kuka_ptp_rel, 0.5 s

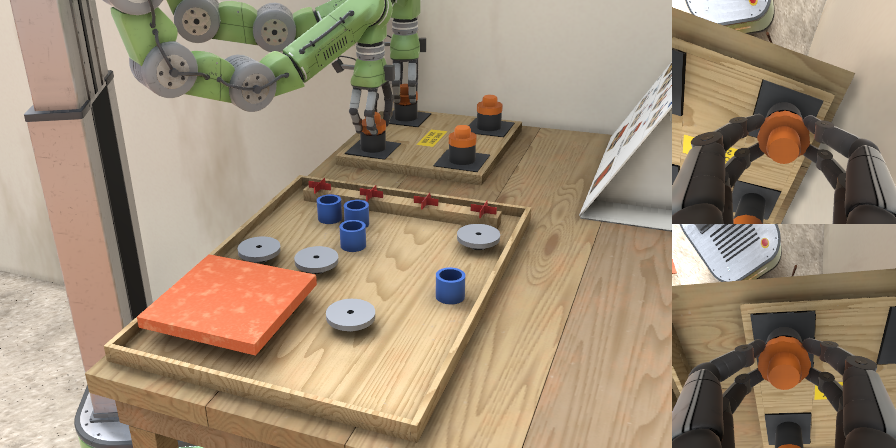R joints -30 14 42 60 113 156 80, 506 46 881, 0 0 -100, 47 88 0, 40, tips 19 -28 146, 18 29 146, -18 30 146, -18 -29 146. L joints 4 17 48 44 124 142 22, 597 231 882, 0 0 -100, 16 99 0, 42, tips 19 29 146, 18 -29 146, -18 -29 146, -18 29 146. Torso joints 675. Base. Camera 425 -1656 1515, -1 89 -46, 100 -2 -5

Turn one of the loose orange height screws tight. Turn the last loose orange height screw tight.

R: PTP_REL {A1 0.04, A2 4.06, A3 -10.41, A4 8.32, A5 -6.41, A6 6.92, A7 32.05}
R: GRIP(25.3)
L: PTP_REL {A1 -0.07, A2 -2.17, A3 8.97, A4 -11.12, A5 5.74, A6 -8.09, A7 -37.37}
L: GRIP(27.0)
SET_torso({t1 3.4})
